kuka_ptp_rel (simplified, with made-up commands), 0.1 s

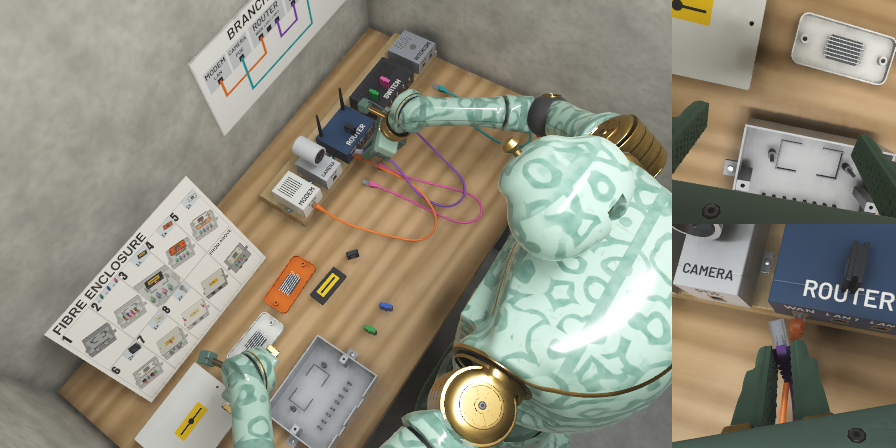R joints 38 36 -41 96 64 -82 37, 551 -208 99, 48 21 -85, 40 -92 0, 12. L joints 106 77 -123 117 -128 69 -153, 417 385 157, 27 0 -96, 0 -100 0, 110. Torso joints 424. Base. Camera 40 400 1303, 34 -30 -89, -81 -58 -11

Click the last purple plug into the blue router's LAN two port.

R: PTP_REL {A1 -2.00, A2 2.08, A3 1.63, A4 1.09, A5 -2.02, A6 1.94, A7 2.04}
R: GRIP(0.3)
